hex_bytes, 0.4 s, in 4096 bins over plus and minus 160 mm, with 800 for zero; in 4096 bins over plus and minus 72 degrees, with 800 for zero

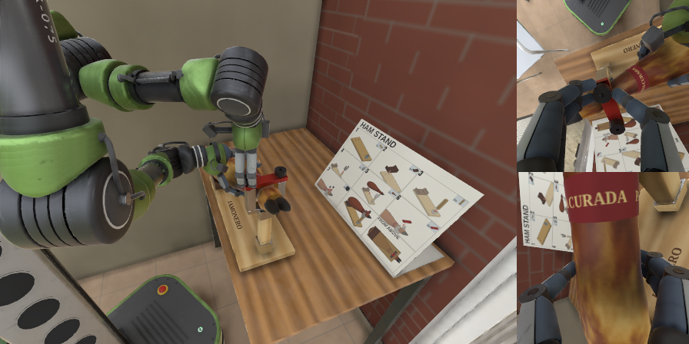R -29 455 570, 76 64 12, -51 70 -49, 78, tips 0 -43 145, 12 50 147, -12 55 146. L -22 340 428, 0 100 -1, 9 1 100, 22, tips 0 21 146, 12 -18 147, -12 -19 147. Base. Camera 646, 0 61 79, 100 0 0

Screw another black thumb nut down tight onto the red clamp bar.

8008008008008008007EB8008008008008008008008008007E87F97FF7FD801BA9FA28007447A580089D7BE8008A17BE800800800
